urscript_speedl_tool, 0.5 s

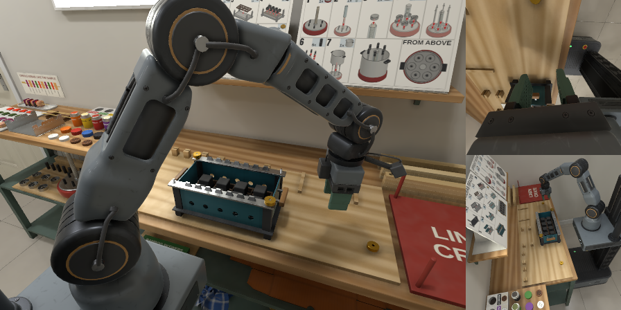R 223 387 446, -1 100 0, -13 0 -99, 44. Base. Camera 560, -1 52 85, 100 3 0

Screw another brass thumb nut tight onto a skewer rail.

speedl(in_tool([0.133, 0.009, 0.091, 0.00, 0.00, -0.70]), a=5)
rq_move(135)
set_base([0.000, 0.000, 0.000])
